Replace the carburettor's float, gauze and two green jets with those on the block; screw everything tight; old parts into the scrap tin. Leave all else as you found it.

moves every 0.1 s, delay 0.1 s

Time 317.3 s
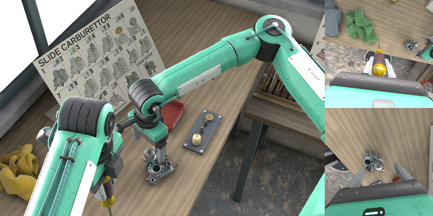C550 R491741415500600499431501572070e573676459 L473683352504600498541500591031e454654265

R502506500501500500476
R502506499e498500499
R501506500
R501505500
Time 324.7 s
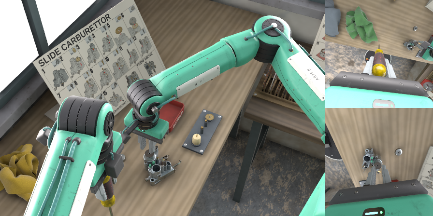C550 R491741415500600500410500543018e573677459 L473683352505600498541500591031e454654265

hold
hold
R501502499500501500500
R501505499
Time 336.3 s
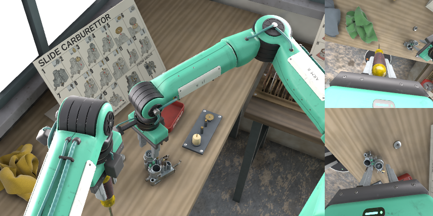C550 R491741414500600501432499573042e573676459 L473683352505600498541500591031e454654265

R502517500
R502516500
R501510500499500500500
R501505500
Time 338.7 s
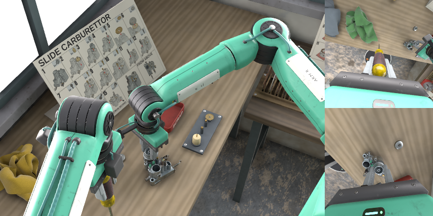C550 R491744414500600500432500573026e573677459 L473683352505600498541500591031e454654265

R498476514
R494479527
R490487540
R489498547
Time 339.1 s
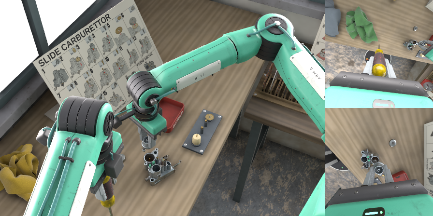C550 R489735422500600500432500573026e575675460 L473683352505600498541500591031e454654265

R491515541e501510503
R494529528
R497539514
R500543504
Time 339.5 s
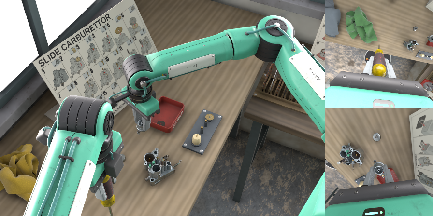C550 R485743438501600500432501573026e575681461 L473683352505600498541500591031e454654265

R501536500
R501526499
R501515499
R501508499
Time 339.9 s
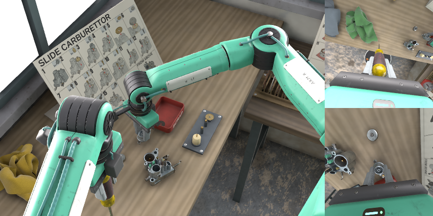C550 R485758438500600500432500573026e574687462 L473683352505600498541500591031e454654265

R501506499
R501506499
hold
hold
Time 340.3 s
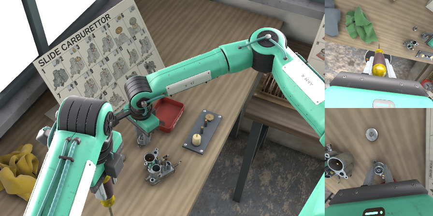C550 R485761438500600500432500573026e574689462 L473683352505600498541500591031e454654265

hold
R501499500500500500516
hold
hold
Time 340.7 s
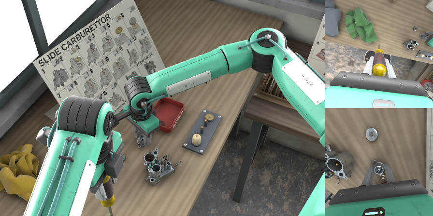C550 R485761438500600500432500573042e574689462 L473683352505600498541500591031e454654265

hold
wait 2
R501485500500500501472
R501470500
R501458499e501480498
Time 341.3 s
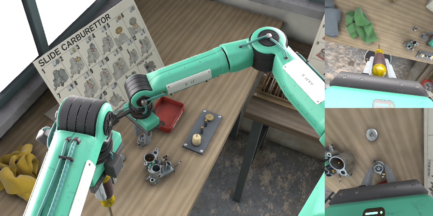C550 R485755438499600500432500573014e575686462 L473683352505600498541500591031e454654265

R502456496e499477496
R504463483
R507476468
R509487457
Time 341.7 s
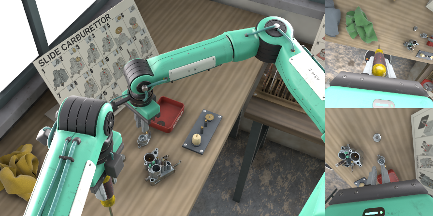C550 R486740431499600500432500573014e575677461 L473683352505600498541500591031e454654265

R510495452
R510499452
R510501457
R507506469
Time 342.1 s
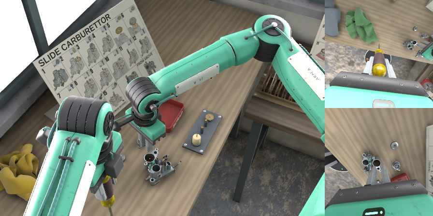C550 R490739411500600500432499573014e571675458 L473683352505600498541500591031e454654265

R504510482
R502508493
R502502498
hold
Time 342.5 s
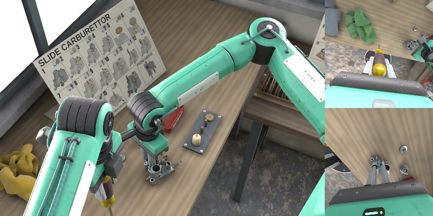C550 R491742407500600500432500573014e569676457 L473683352505600498541500591031e454654265

hold
R501508500
R501517500500501500500
R502516500
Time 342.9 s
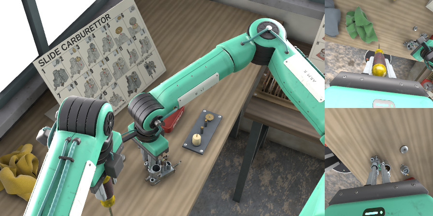C550 R491746407500600500432500573014e569678457 L473683352505600498541500591031e454654265

R502510500
R501506500
R501505500
hold
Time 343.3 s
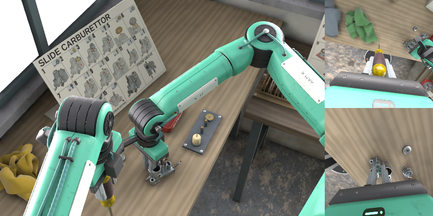C550 R491750407500600500432500574014e569680458 L473683352505600498541500591031e454654265

hold
hold
R501499499500500500486
hold
hold
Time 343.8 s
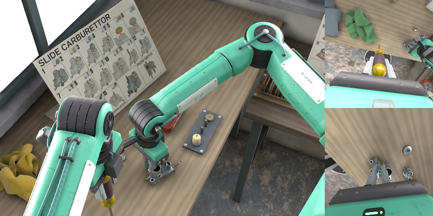C550 R491750407500600500432500574006e569680458 L473683352505600498541500591031e454654265

hold
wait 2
R501493500e500495499
R501488500
R501484500
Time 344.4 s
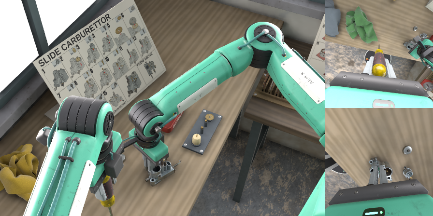C550 R491748407500600500432500574006e569678457 L473683352505600498541500591031e454654265

R501481501
R502474503
R504469509
R509477526
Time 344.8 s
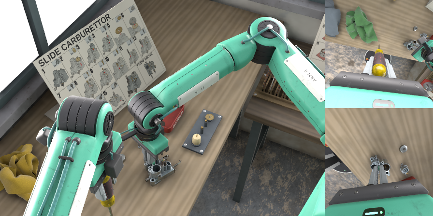C550 R491739408500600500432500574006e571674458 L473683352505600498541500591031e454654265

R514490543
R516498551e531503516
R517500552
R516499551
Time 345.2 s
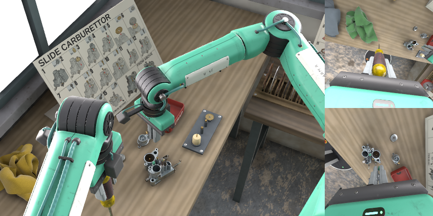C550 R497735426500600500432500574006e585674464 L473683352505600498541500591031e454654265

R516499551
R516499550
R516499551
R516499551e520504506
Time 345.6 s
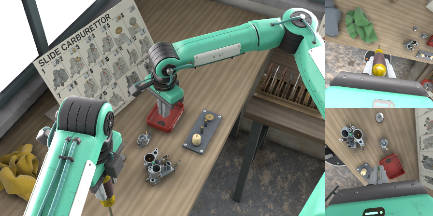C550 R503735448500600500432500574006e597677469 L473683352505600498541500591031e454654265

R515501548e516502504
R512512538
R509524526
R505528513
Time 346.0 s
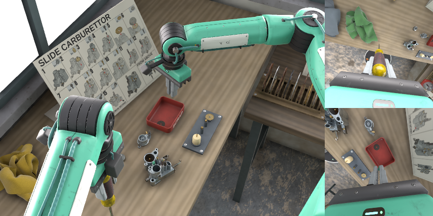C550 R509738467500600500432500574006e603680471 L473683352505600498541500591031e454654265

R501525504
R500514499
hold
hold
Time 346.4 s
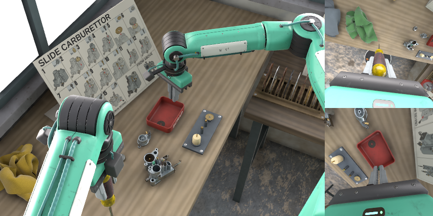C550 R509747469500600500432500574006e603684471 L473683352505600498541500591031e454654265

hold
hold
hold
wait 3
R500510500
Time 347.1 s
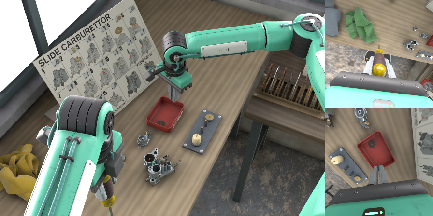C550 R509747469500600500432500574006e603684471 L473683352505600498541500591031e454654265

R500520500
R500522500
R500517500
R501511499
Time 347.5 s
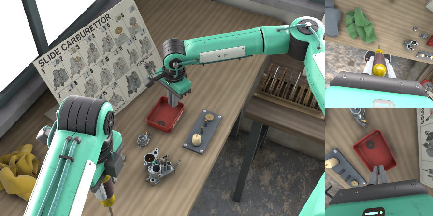C550 R509756470500600500432500574006e602687471 L473683352505600498541500591031e454654265

R501508499
hold
hold
hold
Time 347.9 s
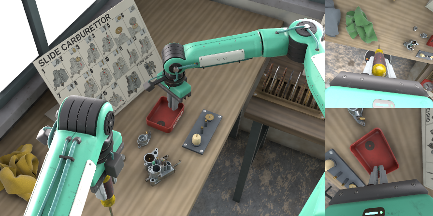C550 R509758470500600500432500574006e602688472 L473683352505600498541500591031e454654265

R501499499500500500510
R501499499500500500508
hold
hold
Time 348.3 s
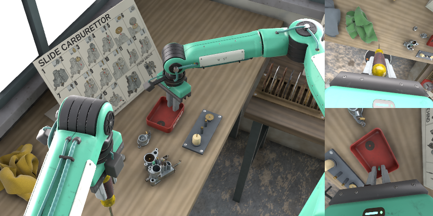C550 R509758469500600500432500574014e602688472 L473683352505600498541500591031e454654265

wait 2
R501484500
R501468499
R499456496e498479497
R498455490e495478496
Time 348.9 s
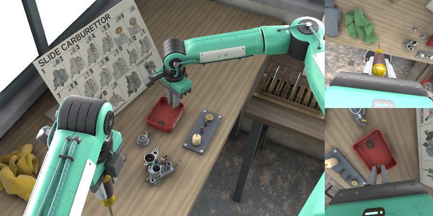C550 R509749469500600500432500574014e603683471 L473683352505600498541500591031e454654265

R494468473
R489486456
R487497448
R487499446
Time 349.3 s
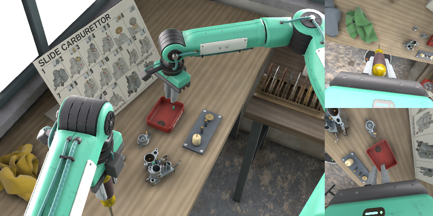C550 R506738456500600500432500574014e597679469 L473683352505600498541500591031e454654265

R487499446
R487499446
R487500447e469494488
R487500447e468493486
